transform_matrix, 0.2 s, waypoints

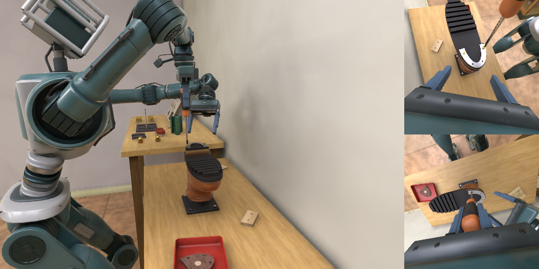R 395 -88 370, 0 1 -100, 22 97 1, 27. L 473 -30 255, -37 -44 -82, -76 64 1, 90. Base. Camera 101 -932 469, 37 90 -23, 92 -39 -3
right matrix: -0.974 0.225 0.000 0.395 0.225 0.974 0.014 -0.088 0.003 0.013 -1.000 0.370; gripper: 0.027
left matrix: -0.526 -0.764 -0.373 0.473 -0.628 0.645 -0.436 -0.030 0.574 0.005 -0.819 0.255; gripper: 0.090
base: 0.000 0.000 0.000

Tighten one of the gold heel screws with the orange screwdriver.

right matrix: -0.963 -0.270 -0.004 0.395 -0.270 0.963 0.018 -0.088 0.000 0.018 -1.000 0.370; gripper: 0.000
left matrix: -0.525 -0.764 -0.374 0.473 -0.628 0.645 -0.436 -0.030 0.574 0.006 -0.819 0.255
